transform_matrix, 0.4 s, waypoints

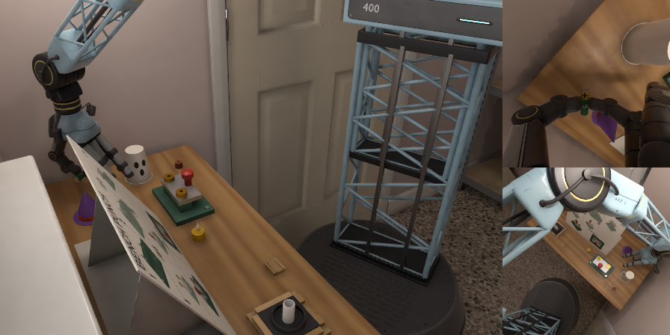R 585 -601 776, 2 1 -100, -35 94 0, 6, tips 0 -18 158, 30 110 169, 0 12 160, -30 107 171. Base. Camera 1122 295 1392, -69 -49 -53, -57 82 -1
matrix: -0.936 -0.351 0.023 0.585 -0.351 0.936 0.011 -0.601 -0.026 0.002 -1.000 0.776; gripper: 0.006; thumb: 0.000 -0.018 0.158; index: 0.030 0.110 0.169; middle: 0.000 0.012 0.160; ring: -0.030 0.107 0.171
base: 0.000 0.000 0.000

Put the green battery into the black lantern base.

matrix: -0.819 -0.573 0.021 0.586 -0.562 0.794 -0.230 -0.540 0.115 -0.201 -0.973 0.860; gripper: 0.000; thumb: 0.000 -0.013 0.155; middle: 0.000 0.005 0.156; ring: -0.030 0.100 0.174
base: -0.001 0.000 0.000
